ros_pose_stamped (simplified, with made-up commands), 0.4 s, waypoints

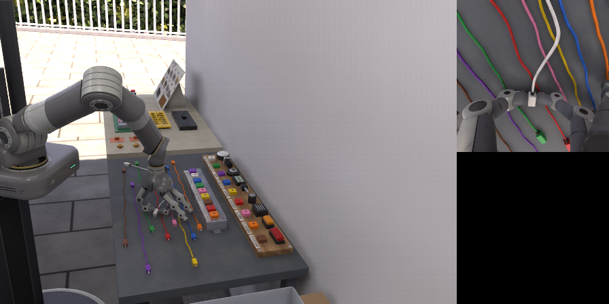R 432 200 8, 0 0 -100, 100 -4 0, 11, tips 0 -20 158, 30 124 157, 0 15 161, -30 125 157. Base. Camera 910 -1108 863, -15 91 -39, 98 19 6
pose: {position: {x: 0.4316, y: 0.2004, z: 0.0078}, orientation: {x: 0.722, y: 0.692, z: 0.001, w: 0.001}}
gripper: {position: 0.0112}
thumb: {thumb_x: 0.0000, thumb_y: -0.0196, thumb_z: 0.1583}
index: {index_x: 0.0303, index_y: 0.1244, index_z: 0.1567}
middle: {middle_x: 0.0000, middle_y: 0.0149, middle_z: 0.1609}
ring: {ring_x: -0.0303, ring_y: 0.1248, ring_z: 0.1567}
base: {forward: 0.0000, left: 0.0000, turn_left: 0.000}

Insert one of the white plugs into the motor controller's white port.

pose: {position: {x: 0.4315, y: 0.2004, z: 0.0077}, orientation: {x: 0.722, y: 0.692, z: 0.002, w: 0.002}}
gripper: {position: 0.0000}
thumb: {thumb_x: 0.0000, thumb_y: -0.0147, thumb_z: 0.1554}
index: {index_x: 0.0303, index_y: 0.1152, index_z: 0.1641}
middle: {middle_x: 0.0000, middle_y: 0.0057, middle_z: 0.1561}
ring: {ring_x: -0.0303, ring_y: 0.1149, ring_z: 0.1645}
base: {forward: 0.0000, left: 0.0000, turn_left: 0.001}
